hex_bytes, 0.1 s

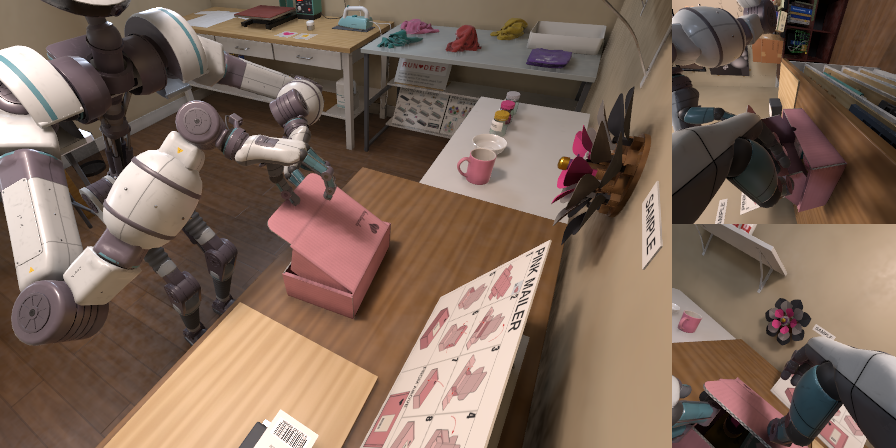R -82 468 625, 40 91 -9, 89 -41 -21, 67, tips 21 14 153, 30 102 154, 6 102 154. L -58 561 758, 71 59 -39, 46 4 89, 14, tips 22 -42 152, 29 -76 154, 6 -76 154. Base. Camera 698, -4 67 74, 100 6 0

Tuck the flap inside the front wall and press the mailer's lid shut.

8008008008008008006D18008008008008008008008008007C78D47C97A3907799E2A8027E080480D81C80680082B7FF800800800
